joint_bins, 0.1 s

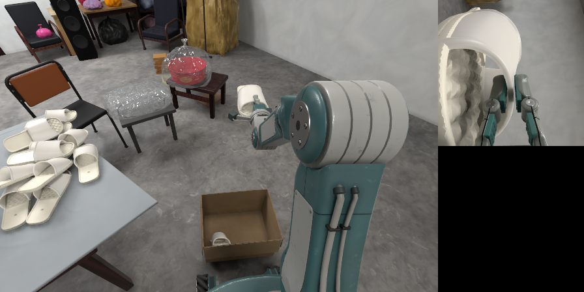R joints 5 22 120 0 -52 -90, 640 -52 1073, 100 -8 0, -1 -1 100, 7. Base. Head -6 46. Camera 23 143 1485, 69 -7 -72, -10 -99 0

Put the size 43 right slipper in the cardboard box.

128 128 128 128 128 128 0 132 122 127 128 128
